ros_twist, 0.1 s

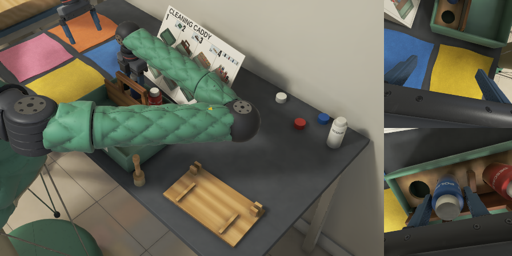R 547 -200 916, 0 0 -100, -24 -97 0, 58. L 585 37 1025, -9 -39 -92, -98 22 0, 110. Base. Camera -372 -985 1929, 59 35 -72, 51 -86 0

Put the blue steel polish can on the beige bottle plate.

right_twist: {linear: {x: -0.003, y: 0.002, z: 0.011}, angular: {x: 0.00, y: 0.00, z: 0.00}}
right_gripper: {position: 0.059}
left_twist: {linear: {x: 0.000, y: 0.000, z: 0.000}, angular: {x: 0.00, y: 0.00, z: 0.00}}
left_gripper: {position: 0.110}
cmd_vel: {linear: {x: 0.000, y: 0.000}, angular: {z: 0.00}}
